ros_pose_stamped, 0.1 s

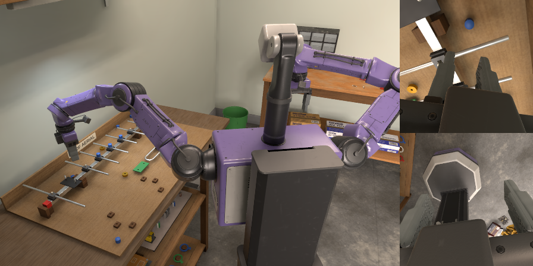R 380 -189 300, 0 0 -100, 0 -100 0, 94. L 416 692 123, 0 -1 -100, 88 47 0, 31. Base. Camera -676 287 859, 85 -9 -52, -11 -99 -1
right_pose: {position: {x: 0.3803, y: -0.1885, z: 0.3002}, orientation: {x: -1.000, y: -0.001, z: 0.000, w: 0.001}}
right_gripper: {position: 0.0940}
left_pose: {position: {x: 0.4160, y: 0.6918, z: 0.1231}, orientation: {x: 0.513, y: 0.858, z: -0.003, w: 0.003}}
left_gripper: {position: 0.0305}
base: {forward: 0.0000, left: 0.0000, turn_left: 0.000}

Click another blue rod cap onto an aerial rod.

right_pose: {position: {x: 0.3804, y: -0.1887, z: 0.3002}, orientation: {x: -1.000, y: -0.001, z: 0.000, w: 0.001}}
left_pose: {position: {x: 0.4061, y: 0.7090, z: 0.1209}, orientation: {x: 0.424, y: 0.905, z: 0.001, w: 0.001}}
base: {forward: -0.0001, left: 0.0000, turn_left: 0.000}
